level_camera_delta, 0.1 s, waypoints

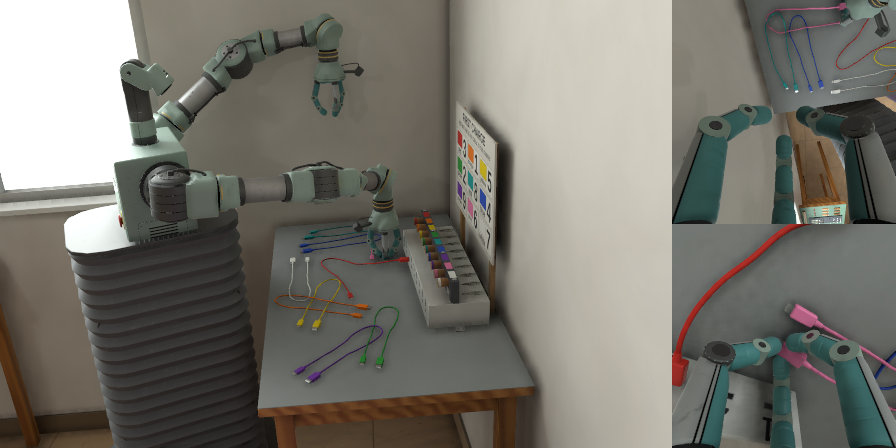R 86 889 1834, 0 100 3, 0 -3 100, 10, tips 0 -12 143, 13 4 144, -14 5 144. L -46 496 2044, 0 100 0, 37 0 -93, 30, tips 0 23 147, 20 -11 147, -20 -11 147. Camera 902, -3 39 92, 100 7 0

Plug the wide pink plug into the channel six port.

R499481501501500500490t500506497i481496490m520495490 L500499500500500500501t500501499i501500500m500500500
